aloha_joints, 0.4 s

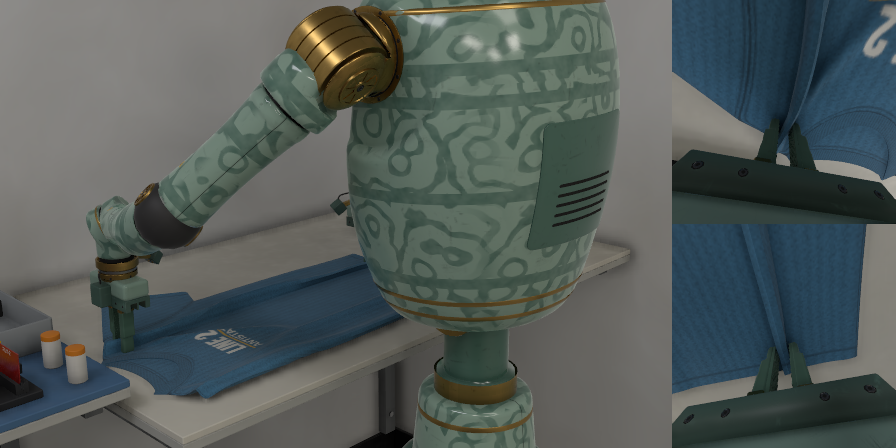R joints 42 28 -45 60 73 -95 -44, 507 -302 14, 0 0 -100, 100 1 0, 16. L joints 42 29 -47 61 74 -94 -43, 505 308 15, 1 1 -100, -100 -1 -1, 15. Torso joints 427. Base. Camera -793 1041 614, 70 -66 -27, -69 -72 -2
[0.734, 0.511, -0.815, 1.064, 1.299, -1.634, -0.742, 0.14, 0.729, 0.486, -0.783, 1.051, 1.281, -1.650, -0.760, 0.14, 0.427, 0.000, 0.000, 0.000]

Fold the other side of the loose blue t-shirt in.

[0.717, 0.522, -0.812, 1.083, 1.305, -1.631, -0.740, 0.05, 0.713, 0.496, -0.787, 1.075, 1.278, -1.654, -0.743, 0.05, 0.427, 0.000, 0.000, 0.000]
